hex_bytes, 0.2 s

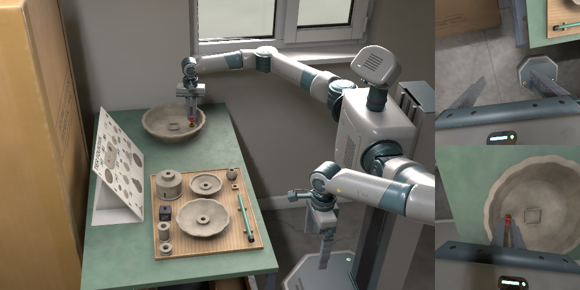R -118 1254 1991, 0 100 0, -100 0 6, 14. L 289 1087 1018, 0 100 0, -12 0 99, 128. Base. Camera 1321, 0 58 82, 100 0 0

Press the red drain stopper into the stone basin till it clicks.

7FF7F888D800800800FFF800800800800800800000800800800
